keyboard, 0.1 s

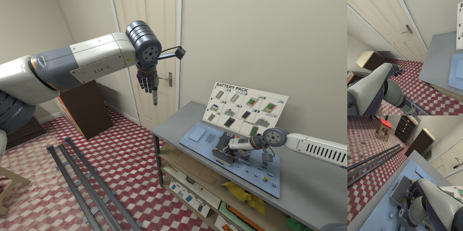R 299 519 355, 1 100 -1, -83 1 55, 2, tips 18 34 106, 19 59 107, 7 44 64, -10 42 57, -22 41 51. L -83 217 446, 0 100 0, 23 0 -97, 96, tips 15 12 123, 21 -106 124, 4 -106 125, -13 -107 122, -28 -104 102. Base. Camera 559, 0 58 81, 100 0 0

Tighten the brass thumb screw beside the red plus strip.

R> e7 x2
